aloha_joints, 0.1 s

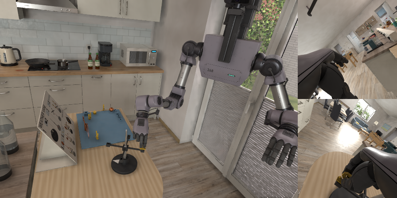R joints 13 0 101 24 -77 -30, 542 -197 155, 7 8 -99, 84 54 10, 5, tips 15 37 124, 21 57 126, 5 56 125, -12 43 56, -28 40 51. L joints -8 32 133 20 -50 15, 499 313 332, 54 -9 -84, -82 16 -54, 96, tips 15 12 123, 26 -105 124, 5 -106 125, -16 -106 122, -40 -102 103. Torso joints 670. Base. Camera 1189 188 765, -78 -46 -42, -55 83 11
[-0.140, 0.555, 2.323, 0.344, -0.874, 0.260, 1.00, 0.015, 0.012, 0.123, 0.026, -0.105, 0.124, 0.005, -0.106, 0.125, -0.016, -0.106, 0.122, -0.040, -0.102, 0.103, 0.220, 0.004, 1.766, 0.414, -1.351, -0.515, 0.05, 0.015, 0.037, 0.124, 0.021, 0.057, 0.126, 0.005, 0.056, 0.125, -0.012, 0.043, 0.056, -0.028, 0.040, 0.051, 0.670, 0.000, 0.000, 0.000]

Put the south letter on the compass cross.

[-0.140, 0.555, 2.323, 0.344, -0.874, 0.260, 1.00, 0.015, 0.012, 0.123, 0.026, -0.105, 0.124, 0.005, -0.106, 0.125, -0.016, -0.106, 0.122, -0.040, -0.102, 0.103, 0.220, 0.004, 1.766, 0.414, -1.352, -0.515, 0.08, 0.015, 0.035, 0.124, 0.021, 0.061, 0.126, 0.005, 0.060, 0.125, -0.012, 0.042, 0.056, -0.028, 0.041, 0.051, 0.670, 0.000, 0.000, 0.000]
